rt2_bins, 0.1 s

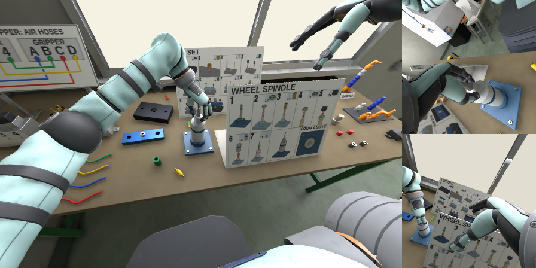R 379 -313 385, 12 46 -88, 97 -26 0, 81, tips 13 -10 103, 18 89 104, 3 90 105. L 470 -115 162, 0 0 -100, 64 77 0, 20, tips 13 -23 104, 20 -56 105, 5 -56 105. Base. Head -15 44. Camera 149 -24 491, 59 -19 -79, -26 -96 4

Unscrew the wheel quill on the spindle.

0 128 128 128 128 128 128 0 128 128 128 128 128 128 128 128 128 128 128 128 128 128 166 238 128 128 128 128 128 128 128 128 128 128 128 128 128 128
